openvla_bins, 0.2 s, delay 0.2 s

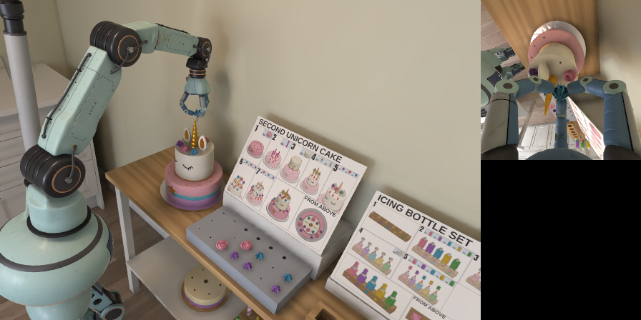R -166 -170 1306, -7 90 44, 100 7 1, 23, tips 0 -20 131, 16 10 131, -16 10 132. Base. Camera 845, 8 -84 -54

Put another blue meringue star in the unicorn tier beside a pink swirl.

127 140 135 128 128 128 14 128 128 128 128 128 128 128 128 128 128 128 128
